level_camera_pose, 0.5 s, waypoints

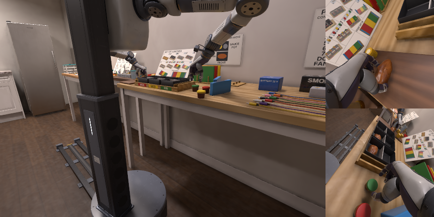R 193 137 996, 0 100 0, -55 0 83, 36, tips 15 12 124, 15 81 125, 6 43 74, -10 40 66, -21 39 60. L -197 183 1543, 0 100 1, -100 0 -1, 34, tips 15 -13 124, 15 -80 125, 6 -44 69, -10 -40 61, -21 -39 55. Base. Camera 1069, -1 30 95, 100 4 0
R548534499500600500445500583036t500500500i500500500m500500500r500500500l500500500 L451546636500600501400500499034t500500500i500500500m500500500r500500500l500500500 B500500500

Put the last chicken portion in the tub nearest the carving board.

Rm500500499l500500499 L453534626499600500400499499019t501482498i501519497m500500495r500499497l500499497
